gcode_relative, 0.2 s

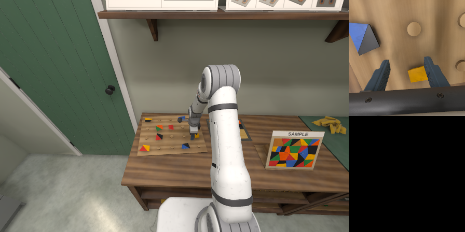R 580 51 832, 4 0 -100, 100 2 4, 56. Base. Camera 6 153 1568, 72 2 -70, 3 -100 0

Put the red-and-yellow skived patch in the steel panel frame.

G91 G1 X-16.7 Y53.1 Z0.1 A-0.3 B0.3 C-0.9 S56.0
